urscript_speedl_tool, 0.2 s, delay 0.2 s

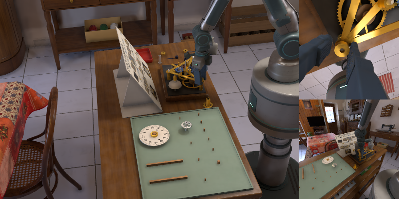R 204 1144 1637, 6 99 9, 52 -11 84, 31. Base. Camera 1242, -3 61 79, 100 5 0

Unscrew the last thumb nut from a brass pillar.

speedl(in_tool([-0.030, -0.007, 0.001, 0.01, -0.21, 2.02]), a=5)
rq_move(167)
set_base([0.000, 0.000, 0.00])
